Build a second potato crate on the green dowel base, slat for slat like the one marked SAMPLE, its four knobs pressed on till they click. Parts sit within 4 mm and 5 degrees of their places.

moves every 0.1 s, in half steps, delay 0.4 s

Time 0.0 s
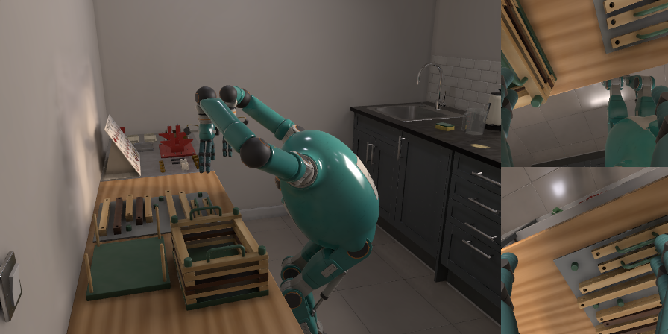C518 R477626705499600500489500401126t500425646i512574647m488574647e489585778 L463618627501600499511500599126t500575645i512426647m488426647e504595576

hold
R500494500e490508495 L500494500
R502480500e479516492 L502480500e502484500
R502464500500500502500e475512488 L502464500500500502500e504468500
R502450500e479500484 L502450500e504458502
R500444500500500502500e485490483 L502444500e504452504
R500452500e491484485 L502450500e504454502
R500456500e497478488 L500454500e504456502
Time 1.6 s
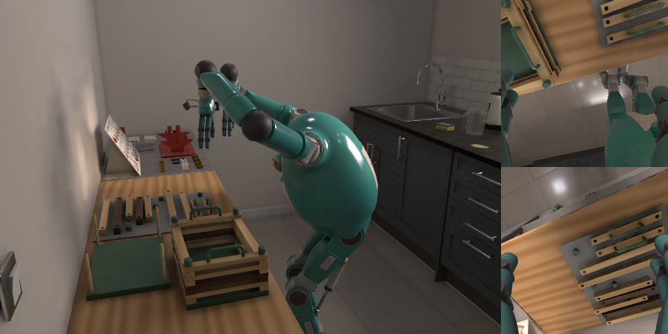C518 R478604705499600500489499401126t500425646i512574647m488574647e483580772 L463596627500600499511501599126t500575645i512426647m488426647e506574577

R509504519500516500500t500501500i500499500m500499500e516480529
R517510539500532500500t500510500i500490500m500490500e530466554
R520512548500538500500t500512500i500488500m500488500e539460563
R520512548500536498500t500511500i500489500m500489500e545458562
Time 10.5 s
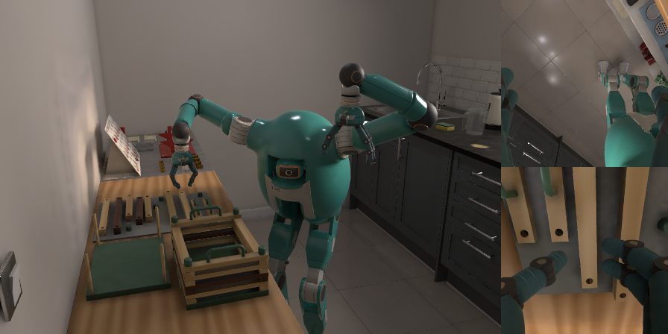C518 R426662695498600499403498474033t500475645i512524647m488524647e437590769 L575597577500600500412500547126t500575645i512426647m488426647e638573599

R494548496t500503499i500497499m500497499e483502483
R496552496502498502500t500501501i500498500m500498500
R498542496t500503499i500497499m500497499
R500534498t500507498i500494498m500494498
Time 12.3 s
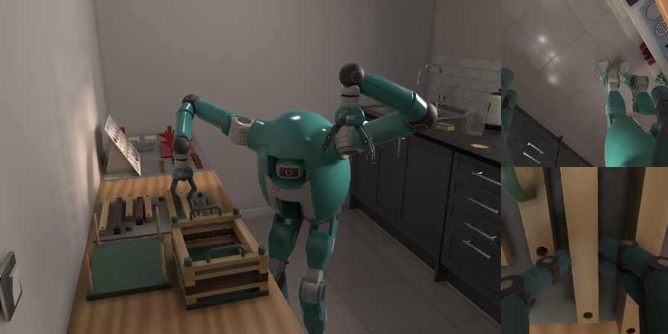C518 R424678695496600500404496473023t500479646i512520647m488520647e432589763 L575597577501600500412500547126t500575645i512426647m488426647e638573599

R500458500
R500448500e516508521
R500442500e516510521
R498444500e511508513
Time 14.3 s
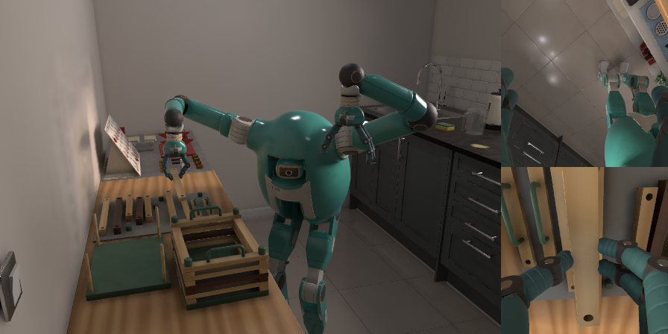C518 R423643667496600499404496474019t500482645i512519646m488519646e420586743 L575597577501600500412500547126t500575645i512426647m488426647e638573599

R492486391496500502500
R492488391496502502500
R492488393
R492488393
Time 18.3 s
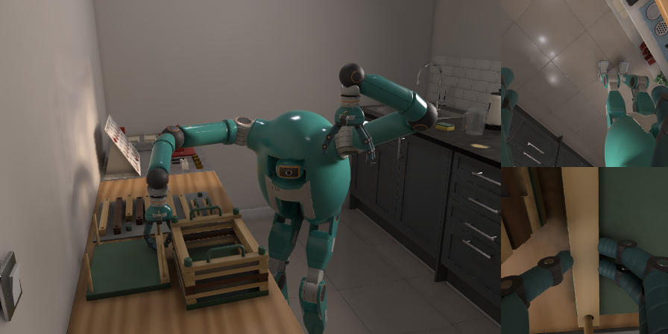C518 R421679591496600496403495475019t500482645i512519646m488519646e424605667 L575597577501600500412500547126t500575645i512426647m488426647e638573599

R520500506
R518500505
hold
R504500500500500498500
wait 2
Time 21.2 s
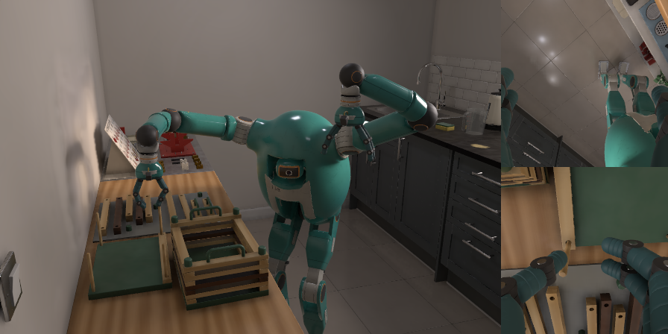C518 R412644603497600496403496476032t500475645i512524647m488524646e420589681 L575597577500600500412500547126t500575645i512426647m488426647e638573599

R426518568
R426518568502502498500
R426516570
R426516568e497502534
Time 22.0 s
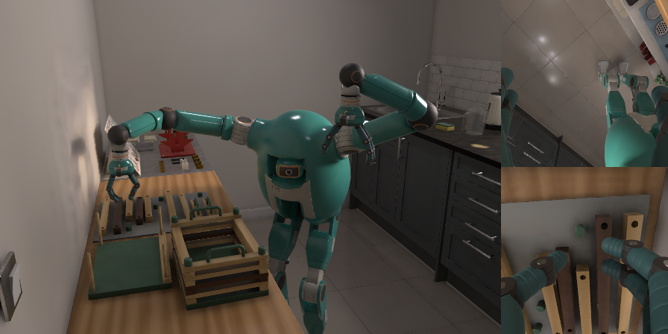C518 R379651633498600498403497476032t500475645i512524647m488524646e413593703 L575597577500600500412500547126t500575645i512426647m488426647e638573599

R437524557
R444528550
R457536539
R470540530
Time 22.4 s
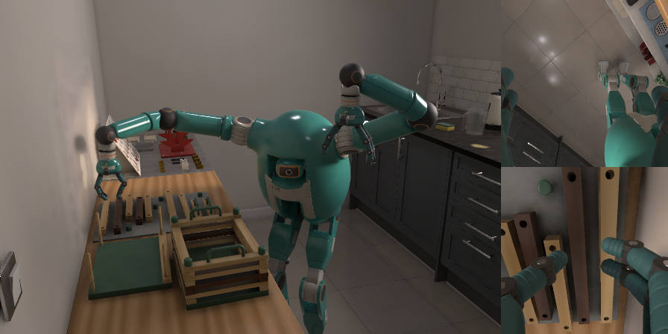C518 R365654646498600499403498476032t500475645i512524647m488524646e412594707 L575597577500600500412500547126t500575645i512426647m488426647e638573599

R485528515
hold
Rm500501500
R500500500502500500500
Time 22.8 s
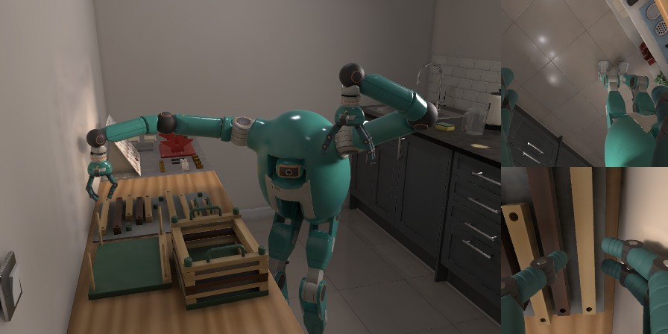C518 R351661659498600499403498476032t500475645i512524647m488524646e411599707 L575597577500600500412500547126t500575645i512426647m488426647e638573599

hold
R500504500i500499499m500501500
R504524498t500504499i500496499m500497499
R508548497502498500500t500507499i500494499m500495499
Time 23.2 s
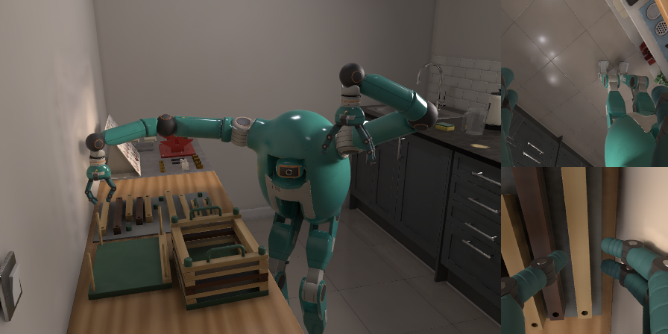C518 R349665661498600499403498476032t500475645i512524647m488523646e411601706 L575597577500600500412500547126t500575645i512426647m488426647e638573599

R508552497t500509498i500493499m500493499e500510500
R506542498t500498501i500502501m500501501
R502532500500500502500i500504501
R502526500
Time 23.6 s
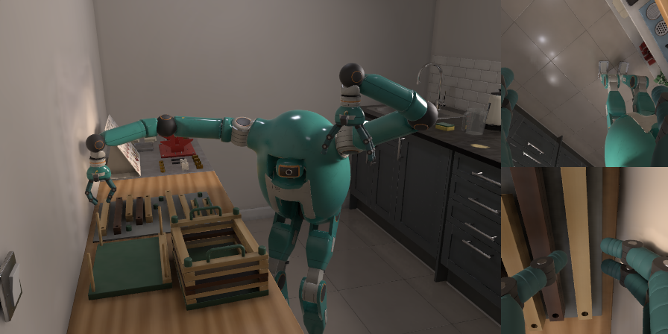C518 R350667661498600499403498476031t500475645i512523646m488523646e411601706 L575597577500600500412500547126t500575645i512426647m488426647e638573599

R500516500
R500506500
hold
R500500500
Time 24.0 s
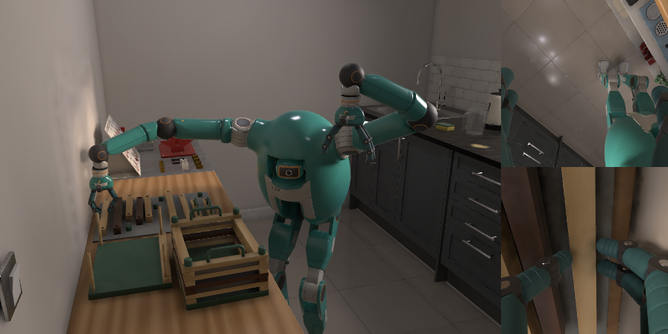C518 R351676661497600500403497475025t500478645i512521646m488521646e411604706 L575597577501600500412500547126t500575645i512426647m488426647e638573599

Rt500504500i500496500m500496500
Rt500505500i500495500m500495500
Rt500505500i500495500m500495500
Rt500500499i500495500m500495500
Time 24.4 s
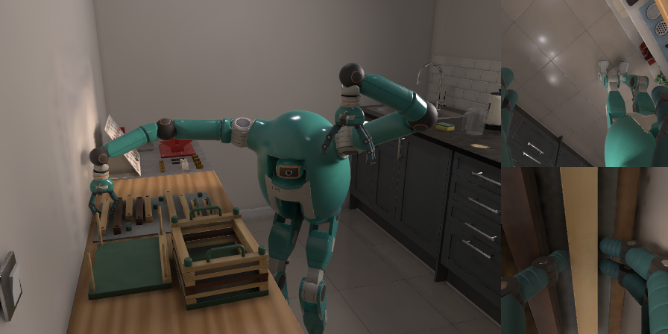C518 R351678661496600500403497475029t500476646i512523647m488522647e411605706 L575597577501600500412500547126t500575645i512426647m488426647e638573599

Rt500507497i500495498m500495498
Rt500519493i500487495m500487495
Rt500529486i500480491m500480491
Rt500530485i500478490m500478490
R500498500t500530485i500477490m500477490
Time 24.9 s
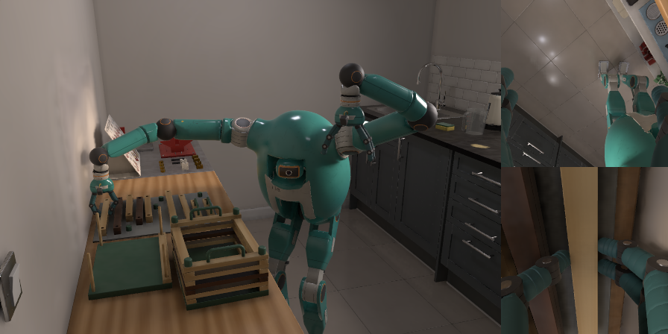C518 R351678661496600500403497475023t500479646i512519647m488519647e411605706 L575597577501600500412500547126t500575645i512426647m488426647e638573599

R500486500
R500472500
R500456500
R500446500
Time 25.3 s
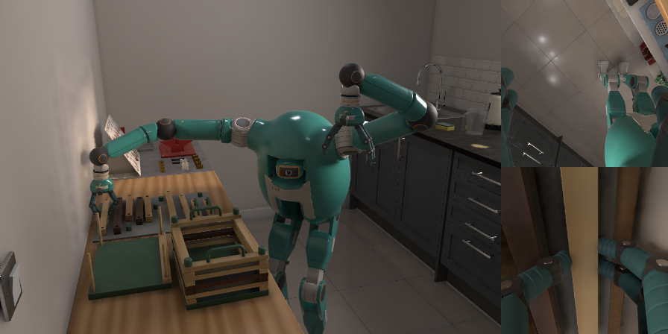C518 R351679661496600500403497475020t500481645i512518646m488518646e411605706 L575597577501600500412500547126t500575645i512426647m488426647e638573599

R500440500
R500442500
R500464500
R500488500
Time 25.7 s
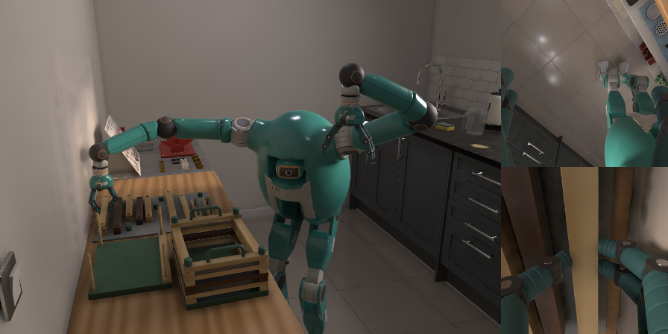C518 R351673661496600500403497475019t500481645i512518646m488518646e411603707 L575597577501600500412500547126t500575645i512426647m488426647e638573599

hold
hold
R518478505
R535454513500500498500
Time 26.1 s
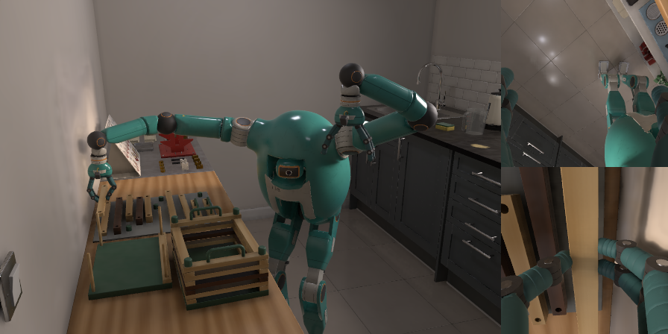C518 R351662661496600500403497475019t500481645i512518646m488518646e411599708 L575597577501600500412500547126t500575645i512426647m488426647e638573599

R553438520
R566436523500500496500
R572438526
R572440526500500496500
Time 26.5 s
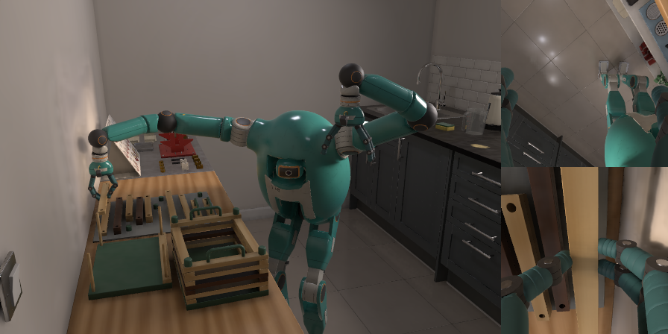C518 R353659662497600500403497475019t500481645i512518646m488518646e411597710 L575597577501600500412500547126t500575645i512426647m488426647e638573599

R570442528
R564446523498500496500
R539466515
hold
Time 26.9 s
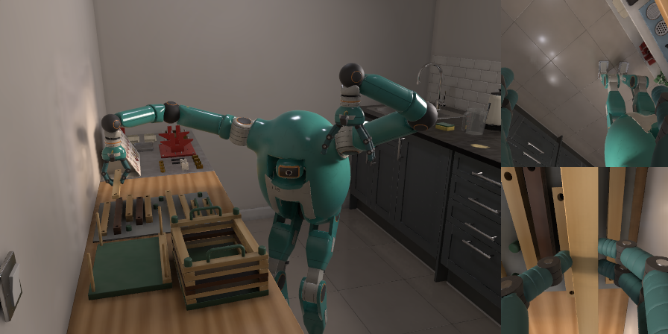C518 R367645667498600500403498475019t500481645i512518646m488518646e414590725 L575597577501600500412500547126t500575645i512426647m488426647e638573599

hold
hold
hold
R502500500 B504504502
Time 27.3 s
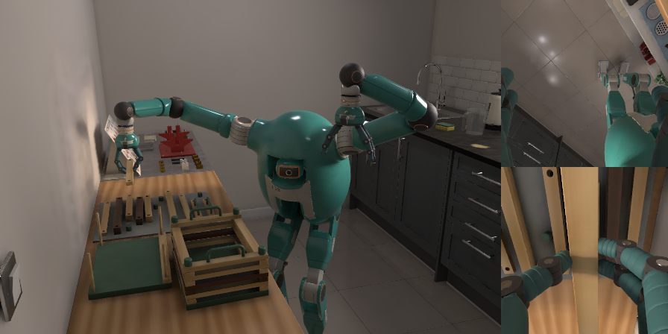C518 R378636671499600499403499475019t500481645i512518646m488518646e417587735 L575597578500600500412500547126t500575645i512426647m488426647e638573599

B511511505
B518519509
R503498490502500500500 B525526512
R502498494 B529530514
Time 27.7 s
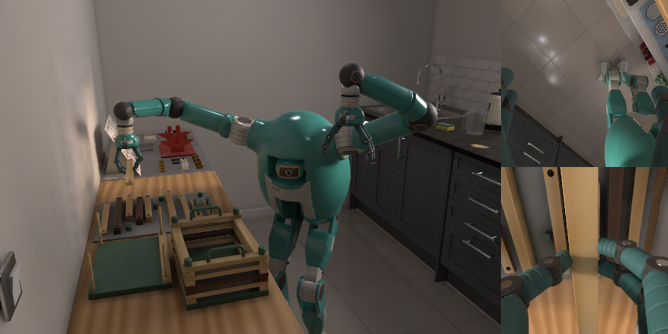C518 R377636671500600499403500475019t500481645i512518646m488518646e417587735 L575597577501600500412500547126t500575645i512426647m488426647e638573599

B531532515
B531532515
B529530514
Rt500528486i500476489m500476489 B525525512
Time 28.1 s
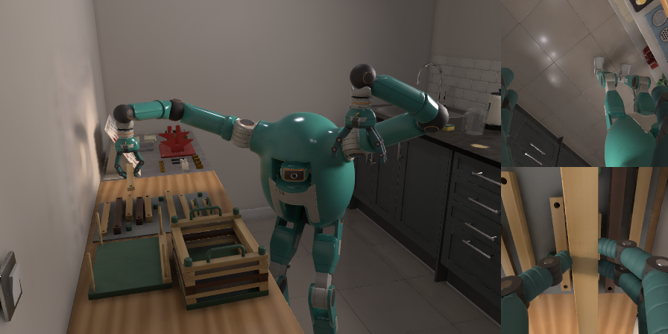C518 R383636654500600500404500472019t500481645i512518646m488518646e419587722 L583597566501600500410501544126t500575645i512426647m488426647e644573591

B519520509
B512513506
B505505503
B508505503
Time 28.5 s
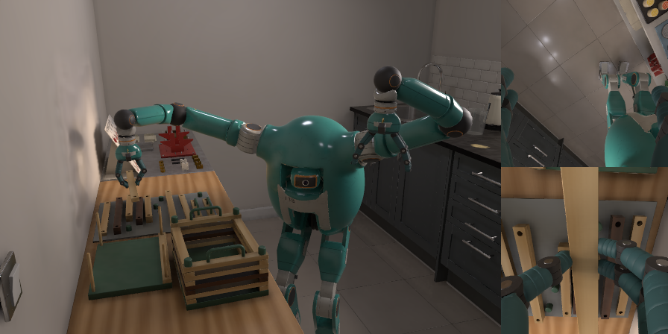C518 R391636628500600500405500468019t500481645i512518646m488518646e425587698 L595597549500600500408500540126t500575645i512426647m488426647e655573577

B518511507
B532520513
B542527517
B547530518
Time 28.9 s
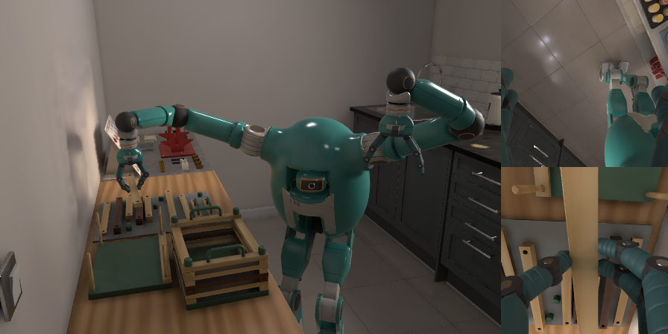C518 R394636619500600500406500467019t500481645i512518646m488518646e427587687 L600597544500600500408500539126t500575645i512426647m488426647e660573571

B545530517
B539526515
B530519512
B517511507
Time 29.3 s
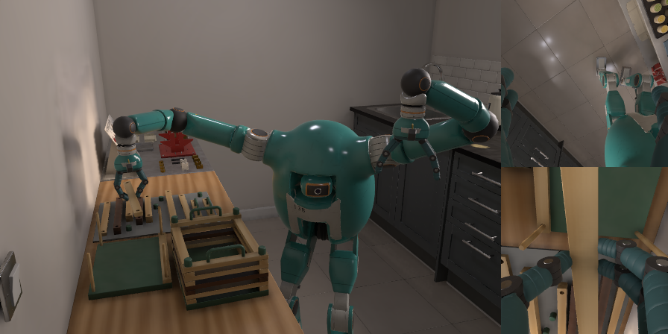C518 R399636595500600500407500463019t500481645i512518646m488518646e429587668 L607597528501600500406500535126t500575645i512426647m488426647e665573561

hold
hold
hold
hold
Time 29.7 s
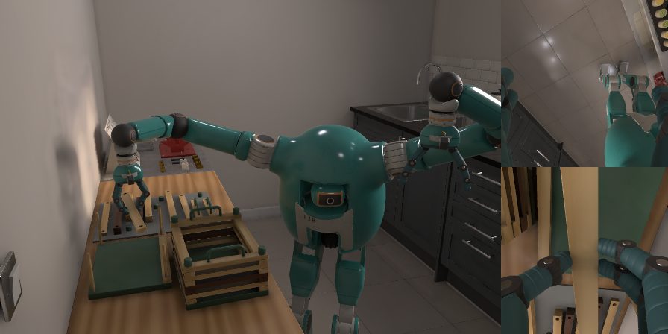C518 R406636569500600500409500459019t500481645i512518646m488518646e433587641 L617598511500600501405500531126t500575645i512426647m488426647e674573545

hold
hold
hold
hold
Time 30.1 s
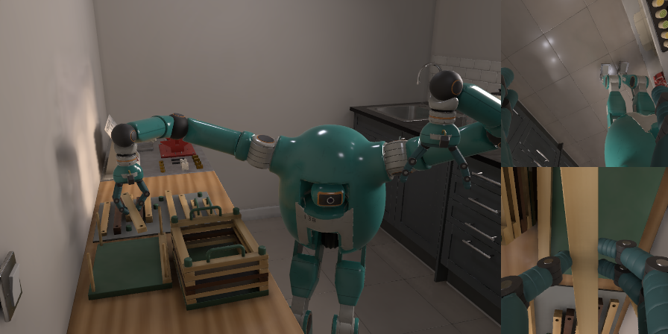C518 R406636571500600500409500459019t500481645i512518646m488518646e434587640 L617597513501600500405500531126t500575645i512426647m488426647e675573544

hold
hold
R474506496500504502500
R445512490500510502500
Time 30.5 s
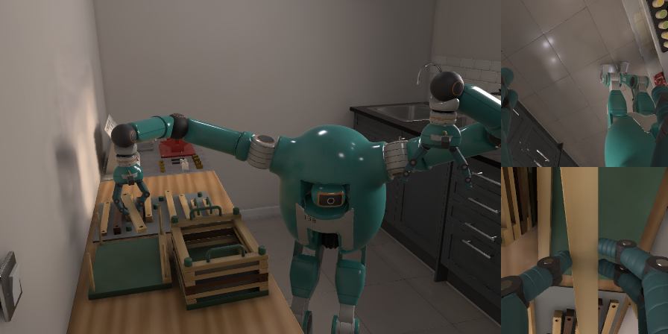C518 R406636570500600500409500459019t500481645i512518646m488518646e434587640 L617597512501600500405500531126t500575645i512426647m488426647e675573544

R425518484500514502500
R417520483500516504500
R417520483500514506500
R421520484500514506500
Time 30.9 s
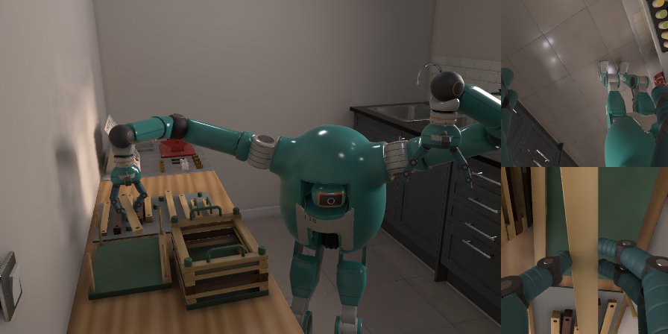C518 R404637570500600500408500460019t500481645i512518646m488518646e434587639 L617597512500600500405500531126t500575645i512426647m488426647e675573544

R431522487500512504500
R447524490500510504500
R470514494
R490504499
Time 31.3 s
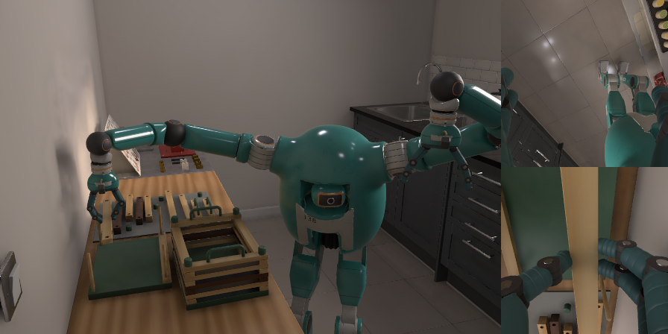C518 R385641566498600500404498471019t500481645i512518646m488518646e432590627 L617597512501600500405500531126t500575645i512426647m488426647e675573544

hold
hold
R500506500
R500512498
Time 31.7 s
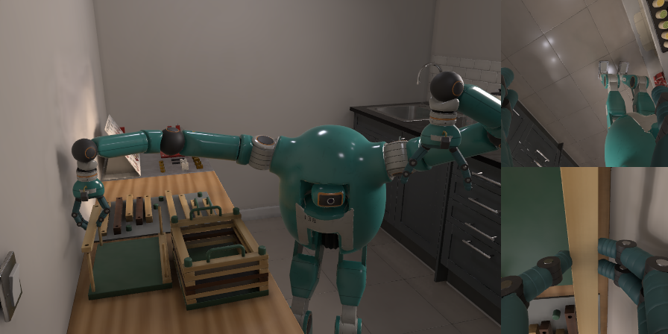C518 R376645564496600500403496477019t500481645i512518646m488518646e433594615 L617597512501600500405500531126t500575645i512426647m488426647e675573544

R500514498
R500516498
R500522500
R500532500
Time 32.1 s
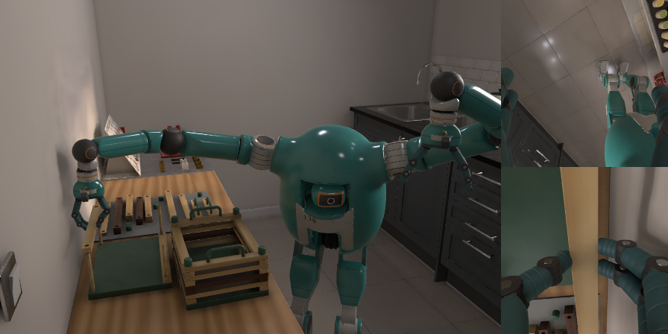C518 R376646564496600500403496477019t500481645i512518646m488518646e433594615 L617597512500600500405500531126t500575645i512426647m488426647e675573544

R500552500
R500568502
R500576502e496520502
R500574500e496522496
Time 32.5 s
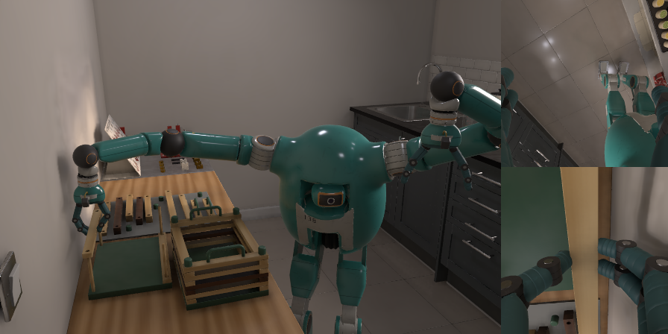C518 R376651564496600500403496477019t500481645i512518646m488518646e433596616 L617597512500600500405500531126t500575645i512426647m488426647e675573544

R500570500e496526494
R500566500e499522492
R500546500e498514494
R502530500e498514498
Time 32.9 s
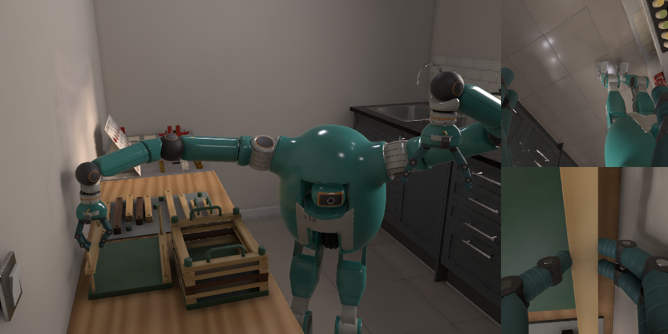C518 R376666564496600500403496477019t500481645i512518646m488518646e432600617 L617597512500600500405500531126t500575645i512426647m488426647e675573544

R500514500
hold
R500500500
hold
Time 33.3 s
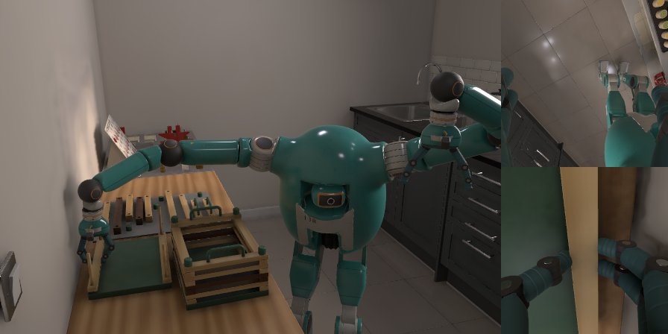C518 R376678564495600500403496477019t500481645i512518646m488518646e432605615 L617597512501600500405500531126t500575645i512426647m488426647e675573544

Rt500521491i500482493m500481492
Rt500507498i500494498m500493498
Rt500499500i500501500m500501500
Rt500498500i500502500m500502500
Rt500497500i500503500m500503500
Rt500496500i500503500m500503500
Rm500503500
Rt500497500
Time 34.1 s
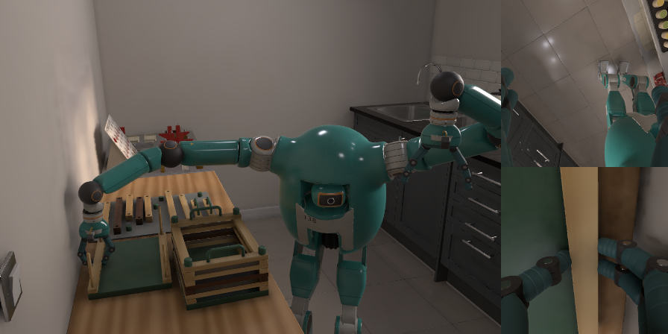C518 R376679564495600500403495477021t500480645i512518646m488518647e431606615 L617597512501600500405500531126t500575645i512426647m488426647e675573544

Rt500497500
hold
R502496502
R511472511
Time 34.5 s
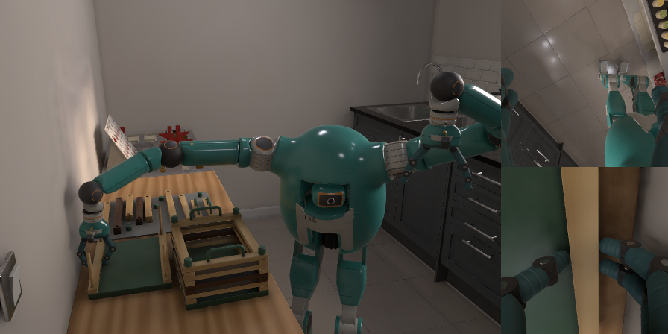C518 R376679564495600500403496477029t500477645i512522647m488523647e431606615 L617597512501600500405500531126t500575645i512426647m488426647e675573544

R524444524500500498500t500501501i500501500m500501500
R535424537
R545418544500500498500i500501500
R548414548500500496500t500499500i500501500
R548416548t500499500
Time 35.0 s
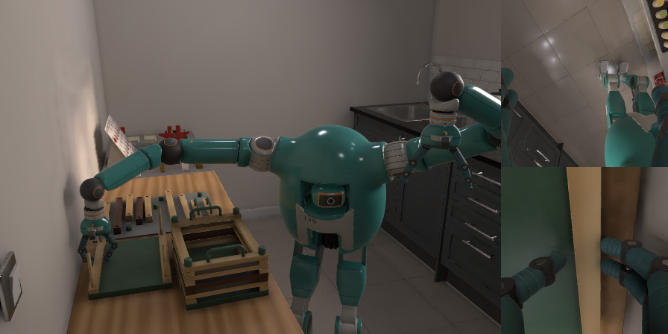C518 R377675565495600500403495477032t500474645i512523647m488523647e431604618 L617597512501600500405500531126t500575645i512426647m488426647e675573544

R548418548500500496500
R548418548500500496500
R547420546500500494500
R541428541
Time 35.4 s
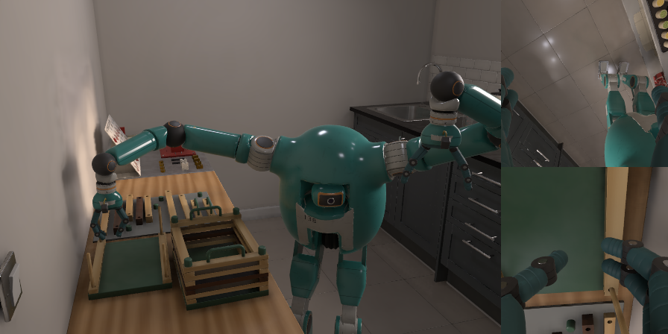C518 R385659574496600500403497477032t500475646i512524647m488524647e432593634 L617597512500600500405500531126t500575645i512426647m488426647e675573544

R526458526
hold
R500500498
hold
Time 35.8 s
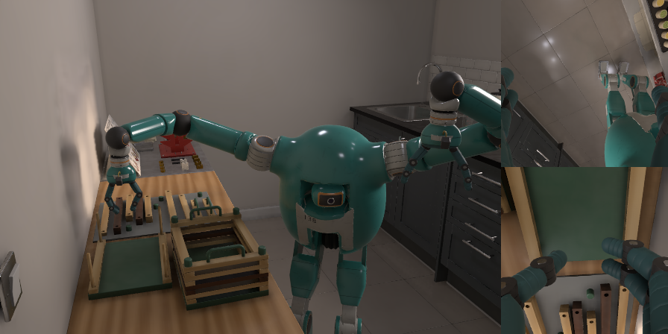C518 R397639585499600499403499477033t500474646i512524647m488524647e436586649 L617597512500600500405500531126t500575645i512426647m488426647e675573544

hold
hold
B500500495
B500499482
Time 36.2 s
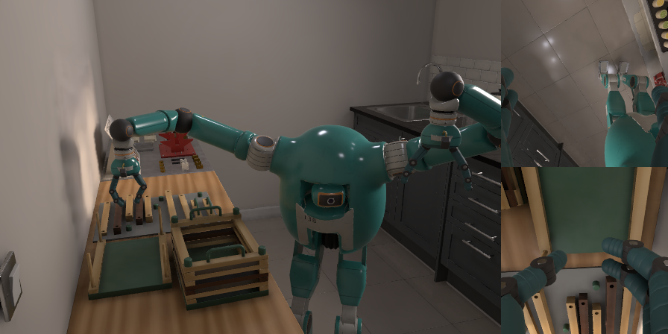C518 R399636587500600500403500477033t500474646i512524647m488524647e437585652 L617597512501600500405500531126t500575645i512426647m488426647e675573544

B501499464
B501499449
B501498440
B501498440
B501499448
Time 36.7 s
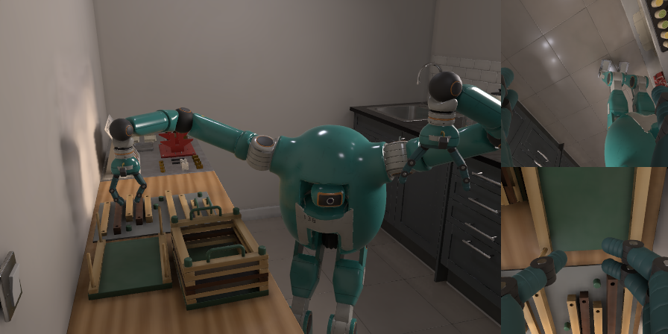C518 R398636591500600500402500479033t500474646i512524647m488524647e438585655 L614597511500600500406500533126t500575645i512426647m488426647e673573542

B501499463
B501499481
hold
R500500500
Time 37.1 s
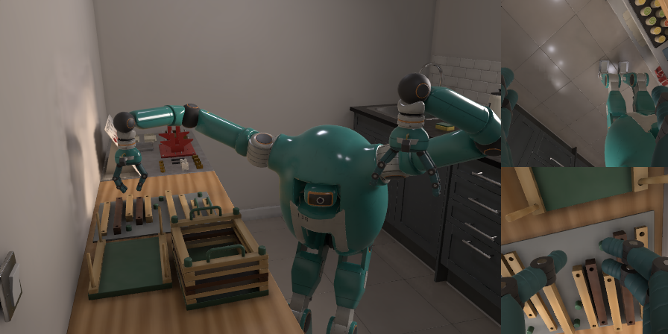C518 R393636621500600500400500496033t500474646i512524647m488524647e443585677 L593597506501600500412500548126t500575645i512426647m488426647e656573526

hold
hold
hold
R496508524500496498500
